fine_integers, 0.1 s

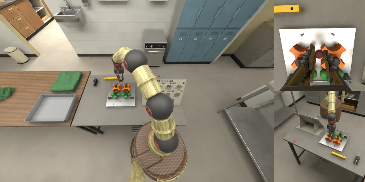R 721 83 958, 0 0 -100, -33 -94 0, 20. Base. Camera 46 167 1738, 51 -21 -84, -37 -93 0
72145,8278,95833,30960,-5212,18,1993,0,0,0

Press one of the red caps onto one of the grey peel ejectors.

69376,13396,95860,31006,-5208,-69,1136,-4,-9,0
